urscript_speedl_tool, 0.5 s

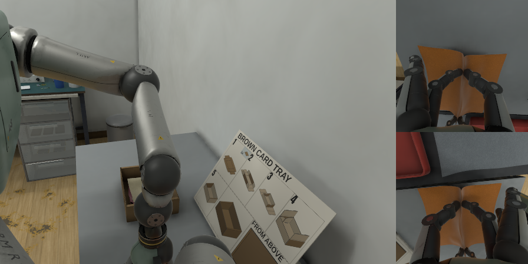R 1 621 245, -2 100 0, -93 -2 -36, 0, tips 0 -12 145, 23 87 141, 0 6 147, -23 77 145. L -63 622 421, -2 100 -1, 93 2 36, 0, tips 0 12 145, 23 -84 143, 0 -5 147, -23 -89 140. Base. Camera 670, 3 45 89, 100 -8 0

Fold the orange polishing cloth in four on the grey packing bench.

speedl(in_tool([-0.001, 0.002, -0.109, 0.00, 0.00, 0.00]), a=5) # right
rq_move(255) # right
set_thumb([0.000, 0.000, 0.000]) # right
set_index([0.000, 0.000, 0.000]) # right
set_middle([0.000, 0.000, 0.000]) # right
set_ring([0.000, 0.000, 0.000]) # right
speedl(in_tool([0.001, -0.004, -0.110, 0.00, 0.00, 0.00]), a=5) # left
rq_move(254) # left
set_thumb([0.000, 0.000, 0.000]) # left
set_index([0.000, 0.000, 0.000]) # left
set_middle([0.000, 0.000, 0.000]) # left
set_ring([0.000, 0.000, 0.000]) # left
set_base([0.000, 0.000, 0.000])
